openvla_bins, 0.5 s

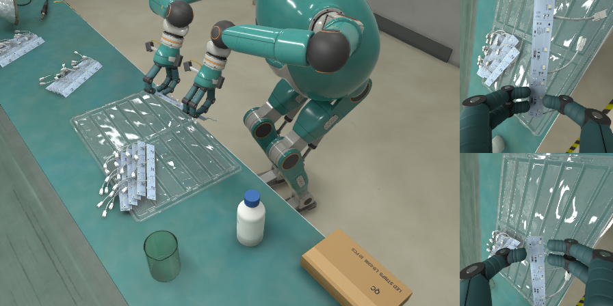R -212 -172 1249, -33 87 36, 48 -17 86, 28, tips 0 -22 128, 12 23 130, -12 23 130. L -96 -104 1198, -35 86 38, 46 -19 87, 16, tips 0 17 128, 12 -16 130, -12 -16 130. Camera 861, 0 -71 -70

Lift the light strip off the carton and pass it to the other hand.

127 131 130 128 128 128 41 128 132 129 128 123 129 128 123 129 128 128 128 128 128 128 25 128 128 128 128 128 128 128 128 128
